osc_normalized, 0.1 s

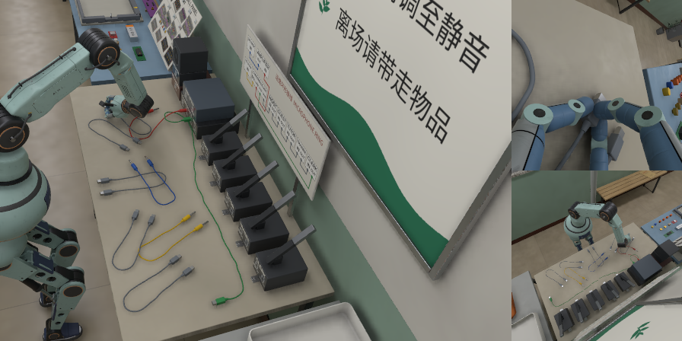R 332 400 19, -39 74 -55, 63 64 43, 7, tips 0 -12 146, 4 2 142, -13 11 146. Base. Camera 128 -1348 1358, 34 64 -69, 93 -36 13

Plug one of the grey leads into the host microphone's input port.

[0.007, -0.002, 0.109, 0.000, 0.000, 0.000, 1.00, 0.000, -0.012, 0.004, 0.024, 0.010, 0.015, -0.013, 0.006, 0.012, 0.000, 0.000, 0.000]
